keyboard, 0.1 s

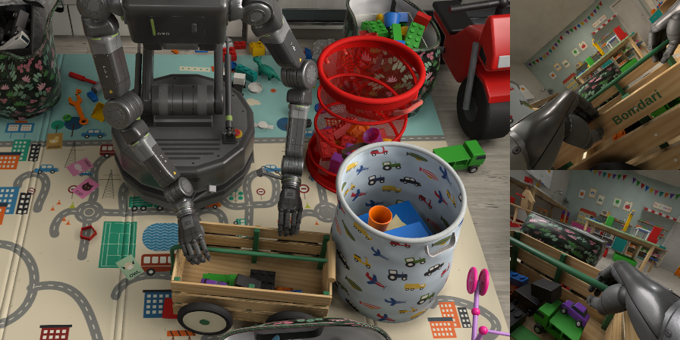R -64 1725 1158, 39 82 -43, 5 -49 -87, 4, tips 15 37 125, 21 56 125, 4 56 126, -12 66 121, -27 75 110. L 175 1725 1261, -5 79 -61, 6 61 79, 8, tips 15 -32 124, 21 -56 126, 4 -55 126, -13 -58 122, -28 -90 109. Camera 1969, 4 75 66, 100 -5 0

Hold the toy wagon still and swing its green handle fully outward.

R> x1 ring 0 1 0 little 0 1 -1 L> x8
